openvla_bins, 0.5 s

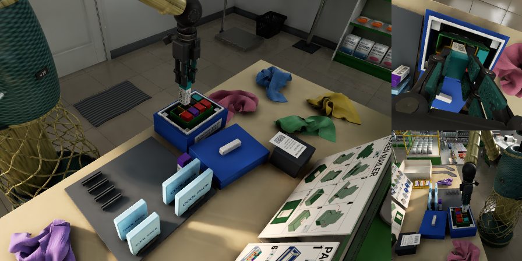R -37 -185 928, -6 72 69, 68 -48 55, 27. Base. Camera 756, 6 -72 -69

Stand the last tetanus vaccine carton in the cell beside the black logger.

128 135 133 128 128 128 48 128 128 128
